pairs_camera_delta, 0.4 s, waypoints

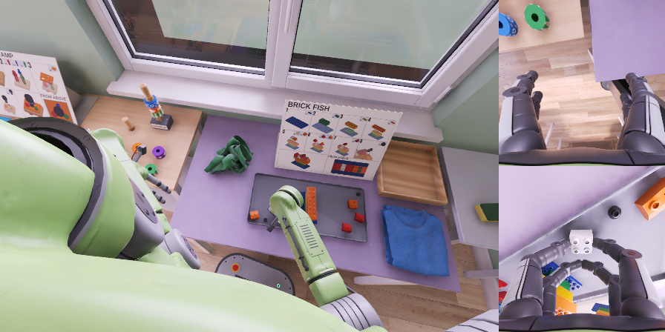R 132 188 882, 11 34 94, -79 -54 29, 25, tips 19 -21 146, 18 20 146, -18 5 141, -18 -6 141. L -344 74 749, 0 47 89, 94 31 -16, 126, tips 18 74 147, 18 -74 147, -18 -74 147, -18 74 147. Base. Camera 895, 0 -46 -89

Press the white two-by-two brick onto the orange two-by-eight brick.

R: position x=+1 y=-4 z=-8 grip=-16 thumb thumb_x=+0 thumb_y=+31 thumb_z=-16 index index_x=+0 index_y=-42 index_z=-24 middle middle_x=+0 middle_y=-25 middle_z=-15 ring ring_x=+0 ring_y=+25 ring_z=-15 | L: position x=+0 y=+0 z=+0 rotation rx=+0.0 ry=+0.0 rz=+0.0 | base forward=+0 left=+0 turn_left=+0.0
